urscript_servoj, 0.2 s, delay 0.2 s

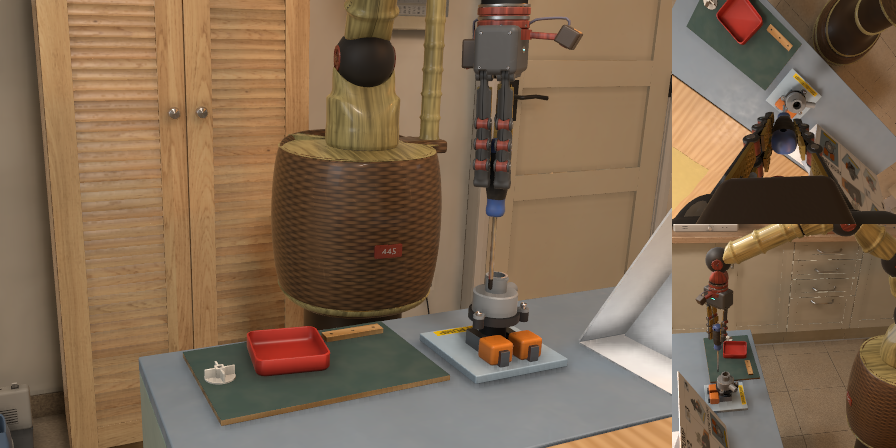R joints 6 24 22 72 2 61 125, 701 -68 275, 1 2 -100, -74 67 1, 30. Torso joints 257. Base. Camera 1520 -568 445, -91 32 -26, 32 95 2
servoj([0.1124, 0.4214, 0.3873, 1.2580, 0.0264, 1.0621, 2.1811])
rq_move(196)
set_torso([0.257])
set_base([0.000, 0.000, 0.0000])

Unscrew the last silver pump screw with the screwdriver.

servoj([0.1191, 0.4059, 0.4045, 1.2865, 0.0117, 1.0239, 2.8051])
rq_move(214)
set_base([0.000, 0.000, -0.0001])
